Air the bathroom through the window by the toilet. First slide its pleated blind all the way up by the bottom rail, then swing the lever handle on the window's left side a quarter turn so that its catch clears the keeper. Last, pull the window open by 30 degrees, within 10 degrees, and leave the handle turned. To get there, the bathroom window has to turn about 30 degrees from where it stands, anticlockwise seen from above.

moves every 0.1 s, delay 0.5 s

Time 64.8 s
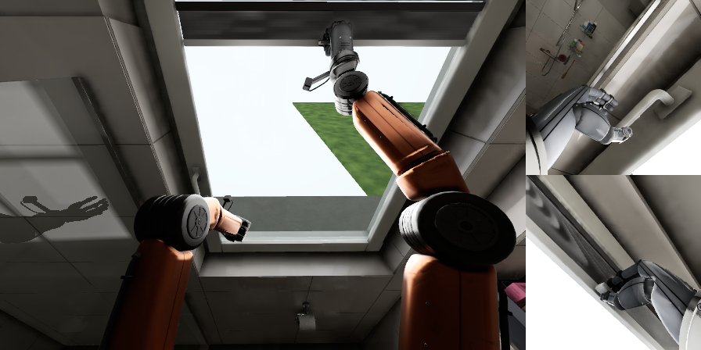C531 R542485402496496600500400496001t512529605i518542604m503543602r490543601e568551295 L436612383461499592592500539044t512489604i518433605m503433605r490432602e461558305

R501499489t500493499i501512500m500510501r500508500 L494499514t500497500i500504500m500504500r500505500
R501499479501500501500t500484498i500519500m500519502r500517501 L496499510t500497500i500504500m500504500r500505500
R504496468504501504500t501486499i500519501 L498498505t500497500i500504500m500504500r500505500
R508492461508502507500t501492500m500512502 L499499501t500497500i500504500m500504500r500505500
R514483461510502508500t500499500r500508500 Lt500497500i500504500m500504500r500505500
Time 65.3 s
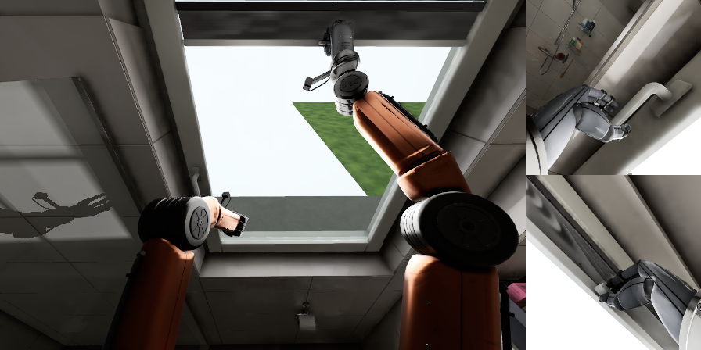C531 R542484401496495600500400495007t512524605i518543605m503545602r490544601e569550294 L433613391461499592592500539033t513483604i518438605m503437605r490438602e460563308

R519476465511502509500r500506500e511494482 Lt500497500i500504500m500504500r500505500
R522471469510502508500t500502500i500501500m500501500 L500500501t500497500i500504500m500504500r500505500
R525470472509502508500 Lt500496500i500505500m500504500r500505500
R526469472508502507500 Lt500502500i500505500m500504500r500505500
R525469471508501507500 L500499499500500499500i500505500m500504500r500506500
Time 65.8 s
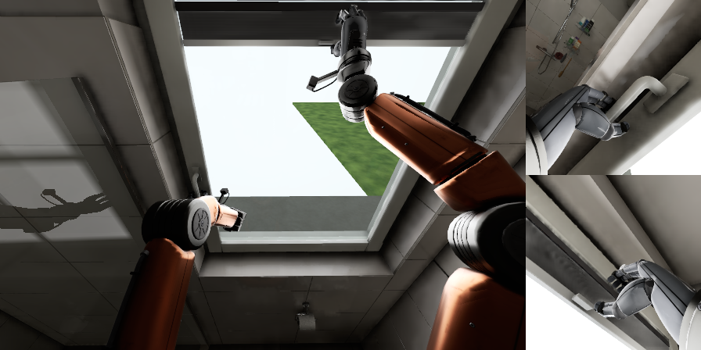C531 R545482387499487599507401487040t513511604i518564605m503564605r490561602e577545284 L431612394461499592592500539024t513480604i518444605m503443605r490445602e459564309

R525469469508501507500 L503498499500500495500i500505500m500504500r500506500
R525471470507502506500 L507498499500499489500i500505500m500504500r500505500
R525471470507502506500e500495489 L511498500501500485500i500500499m500504500r500501499
R527472469508502507500 L515498500501500482500i500501499m500504500
R529473468508502507500 L518497500500500481500m500504500
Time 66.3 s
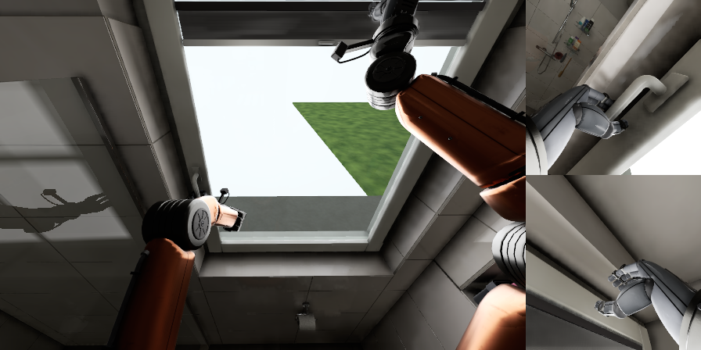C531 R560464369505469595522408468040t513513604i518565606m503565605r490566602e580541273 L431613394461499592592499539015t513478604i518451605m504449605r490453602e459564309

R530474467508502507500 L520495500500501481500t500494499i500506499m500501499r501507497
R529476466509502507500 L520494500500501481500t501482495i499512496m500504497r501508497
R525478468509502508500 L518493500500501481500t503470489i498520492m500507496r501509497
R519482475508502507500 L516492500500500481500t504467483i498523488m501509495r501508497
R513487482506501505500 L514490500500500481500t503477487r501507497
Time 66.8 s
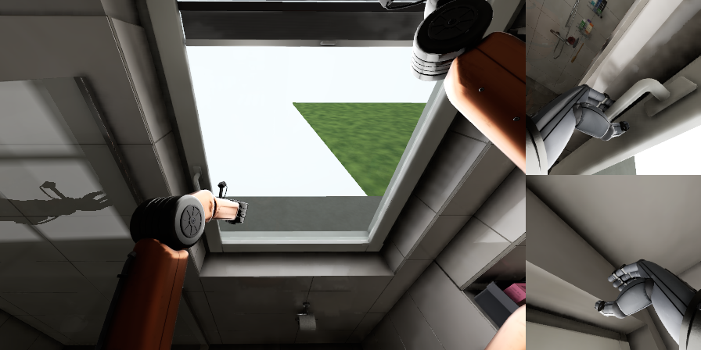C531 R572449354512458590531415456040t513513604i518565606m503565605r490566602e581538267 L435612394460507592589478540015t513480604i518451606m503453606r489448604e458561307

R509493490504501503500 L515489499500501481500t503478488i497522489m501507497
R506497494 L516487499501501481500
L514487499501500481500t504478487
L513486499500500482500t504476486i498524488m499506497
L511486499500501482500
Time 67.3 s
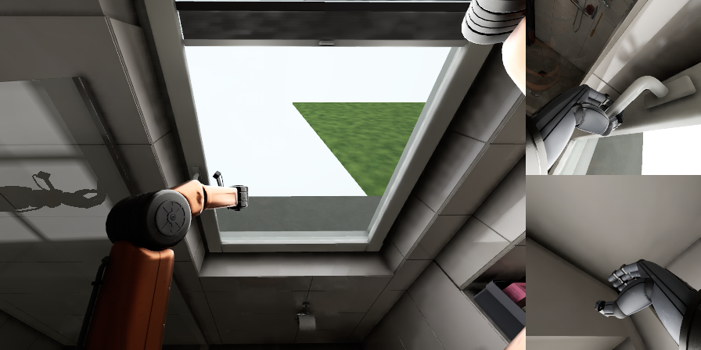C531 R584437338521447582539427444040t513513604i518565606m503565605r490566602e579535263 L441611394465520592576449540000t514463600i519456604m504459603r489454602e453555302

L510485499501501481500
L509484499501500481500
L509483499500500481500
L507484499500500482500
L506482499501501482500i498525487m500505498r500503499
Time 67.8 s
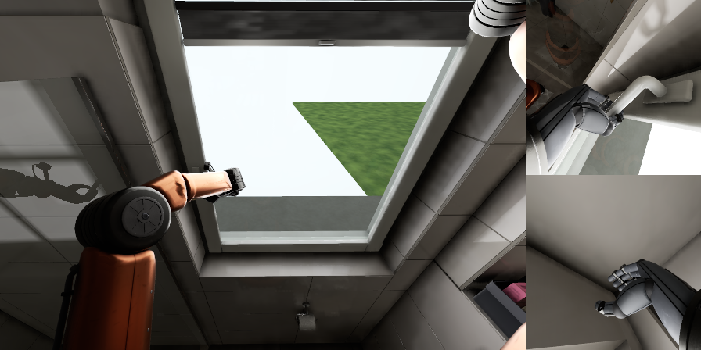C531 R585436337523446581540429442040t513513604i518565606m503565605r490566602e578535263 L446606394474530592554426540000t514464601i518455605m505460603r490455602e447550298

L504482499501501482500
L503484498500500482500
L502486498500500485500i498527486
L501489499500501488500
L501493499500501493500
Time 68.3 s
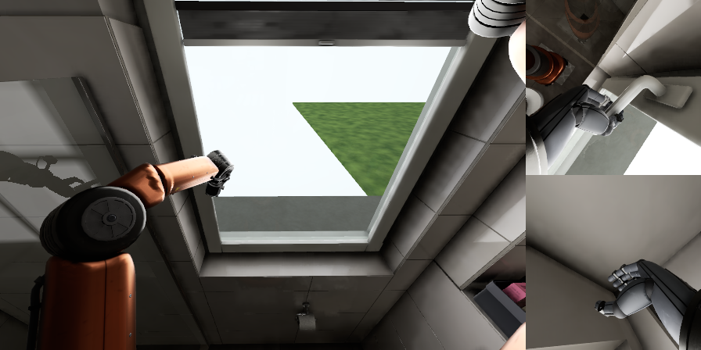C531 R585436337522446581540429442040t513513604i518565606m503565605r490566602e578535263 L450600395485537592525412539000t514464601i518455606m504461603r490456601e440548293

L501495498500500498500
L501496498
hold
hold
hold
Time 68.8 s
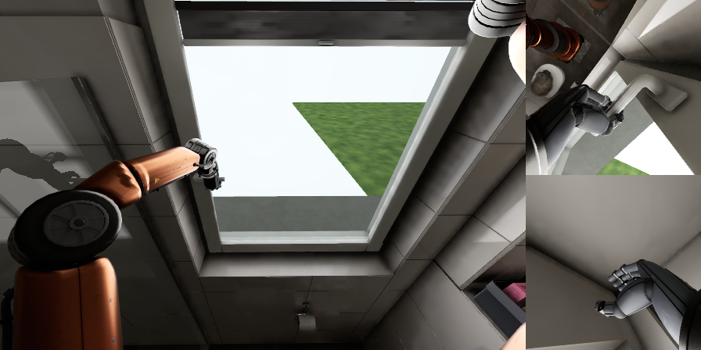C531 R585436337522446581540429442040t513513604i518565606m503565605r490566602e578535263 L451595395497538592500408538000t514464601i518454606m504461603r489457601e433547290

R501499497 Lm500503498r501501500
R502499495
hold
R501499496
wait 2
L501496493
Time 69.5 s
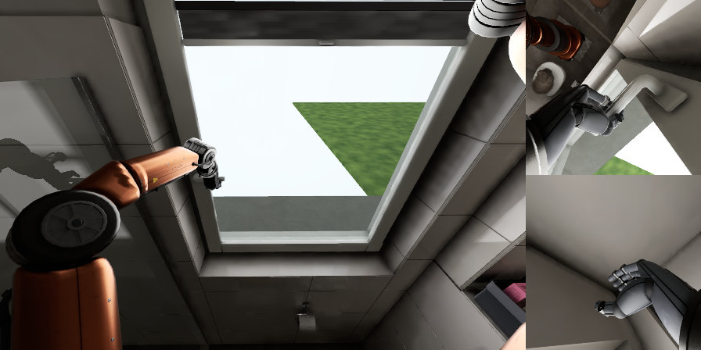C531 R585436337522446581540429442040t513513604i518565606m503565605r490566602e578535263 L451594395497538592499408538000t514464601i518454606m504461603r489457601e432547290

L501497486499499500500
L502497478499497500500
L503497470500497500500t502476486i497529484r500501500
L505497462500497501500
L506497456499496501500
L508498451499494500500i497527485r500502499
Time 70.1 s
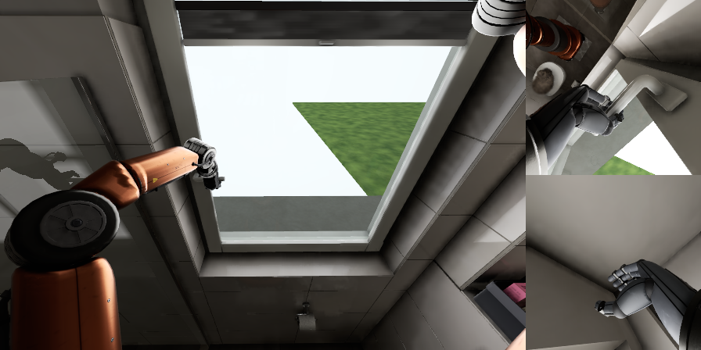C531 R585436336522446581540429442040t513513604i518565606m503565605r490566602e578535262 L451594394497538592499408538000t514464601i518453606m503461603r490456602e432547289

L509498448500494500500
L511498447499494500500
L513497447499494500500
L514497449499494500500
L515497450499493501500
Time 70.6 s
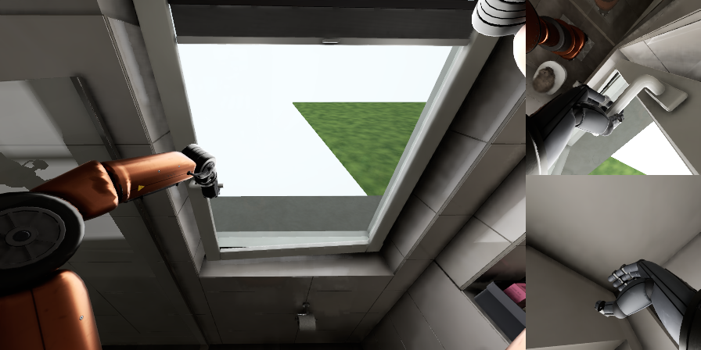C531 R585436336522446581540429442040t513513604i518565606m503565605r490566602e578535262 L452594380491538592497407538000t514464601i518454606m503461603r490456602e431539278

L517497451499493501500
L518497451498494500500
L520497451498494500500r500501500
L521497451499493500500
L522498453499494500500
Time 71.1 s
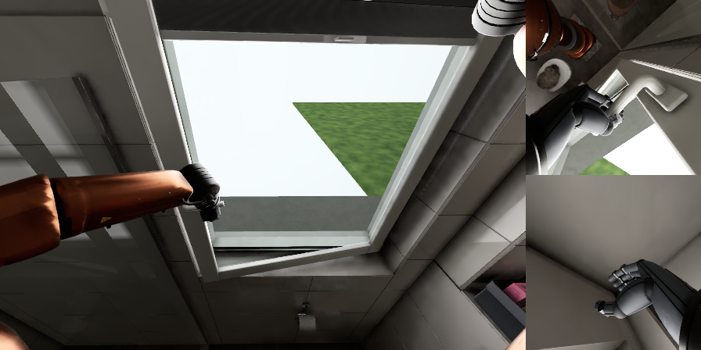C531 R585435336523446581540429442040t513513604i518565606m503565605r490566602e578535263 L458595351479538590491407537000t514464601i518454606m503461603r490457602e433530256

L522498455498494500500
L522498459498494500500
L521498464499495500500
L519498469499496500500
L517498473498496500500
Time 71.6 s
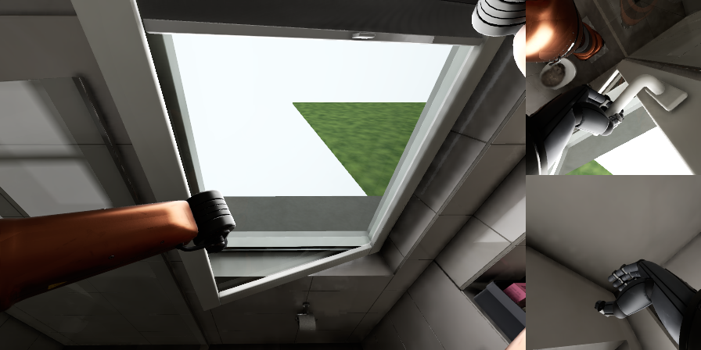C531 R585435336522446581540429442040t513513604i518565606m503565605r490566602e578535263 L465595329469538587487408536000t514464601i518454606m503461603r490457602e434527244

L516498477498496500500
L515498480499496501500
L513498483499497501500
L512498486498498500500
L510498490
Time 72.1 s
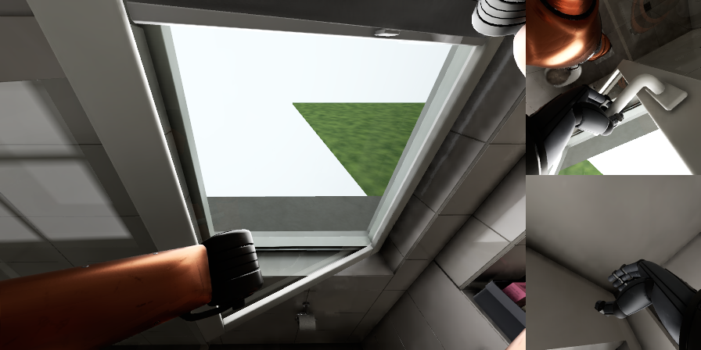C531 R585435336522446581540429441040t513513604i518565606m503565605r490566602e578535263 L475595307460539583482408535000t514464601i518454606m503461603r490457602e435527238

L508498493499499500500t501477487i497528485m501502499
L505498497
hold
hold
hold
